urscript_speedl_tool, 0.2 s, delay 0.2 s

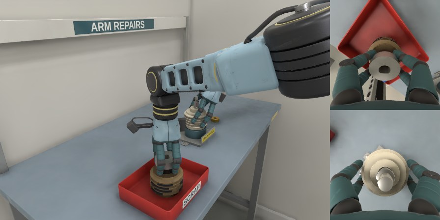R 114 354 819, -47 88 -1, -3 0 100, 87, tips 19 -52 131, 19 52 131, -19 51 131, -19 -51 131. L -1 355 517, 0 100 0, -17 0 99, 32, tips 19 23 130, 19 -25 130, -19 -27 131, -19 25 131. Base. Camera 438, 0 37 93, 100 1 0

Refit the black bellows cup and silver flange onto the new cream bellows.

speedl(in_tool([-0.003, -0.001, -0.046, 0.00, 0.00, 0.00]), a=5) # right
rq_move(39) # right
set_thumb([0.000, 0.000, 0.000]) # right
set_index([0.000, 0.000, 0.000]) # right
set_middle([0.000, 0.000, 0.000]) # right
set_ring([0.000, 0.000, 0.000]) # right
speedl(in_tool([0.001, -0.002, -0.036, 0.00, 0.00, 0.00]), a=5) # left
rq_move(218) # left
set_thumb([0.000, 0.000, 0.000]) # left
set_index([0.000, 0.000, 0.000]) # left
set_middle([0.000, 0.000, 0.000]) # left
set_ring([0.000, 0.000, 0.000]) # left
set_base([0.000, 0.000, 0.00])
